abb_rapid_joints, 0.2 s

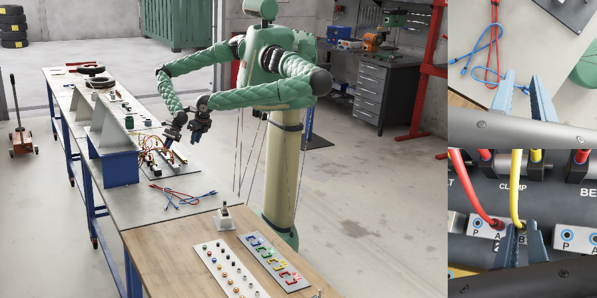R joints 66 38 -105 117 20 -62 82, 658 -34 876, 56 21 -80, 33 -94 -2, 12. L joints 107 76 -121 117 98 -59 -33, 654 417 1096, 12 -31 -94, -93 -36 0, 21. Torso joints 847. Base. Camera 1395 2230 1866, -41 -83 -38, -90 43 2
T_ROB_R: MoveAbsJ [65.7,38.3,-105.0,117.2,19.9,-62.5,82.0], vmax, fine, tool0;
T_ROB_R: g_MoveTo 12.2;
T_ROB_L: MoveAbsJ [106.7,76.2,-120.7,116.8,97.6,-58.6,-33.2], vmax, fine, tool0;
T_ROB_L: g_MoveTo 21.4;
Set_torso [847.4];
Set_base [0.0,0.0,0.0];

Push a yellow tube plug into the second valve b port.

T_ROB_R: MoveAbsJ [65.2,37.8,-105.2,115.5,21.1,-61.2,81.4], vmax, fine, tool0;
T_ROB_R: g_MoveTo 0.0;
T_ROB_L: MoveAbsJ [106.7,75.9,-120.7,116.4,97.8,-58.6,-33.4], vmax, fine, tool0;
Set_torso [845.9];
Set_base [0.1,0.1,0.0];
